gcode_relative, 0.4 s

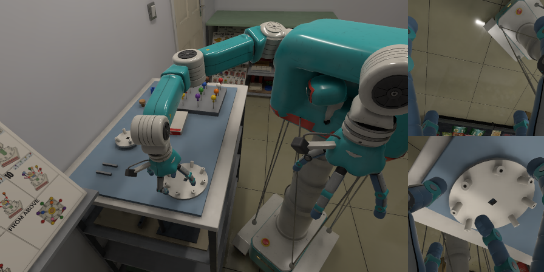R 554 -231 959, -18 -9 -98, -87 -46 20, 38, tips 0 -44 123, 66 0 123, 0 8 122, -65 0 124. L 429 129 1125, 0 0 -100, 0 -100 0, 126, tips 0 73 123, 73 0 123, 0 -73 123, -73 0 123. Base. Camera 771 155 1473, -52 -57 -64, -72 70 -4

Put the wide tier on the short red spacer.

T1 G91 G1 X-5.7 Y-0.5 Z-10.6 A0.0 B0.0 C0.0 S34.3
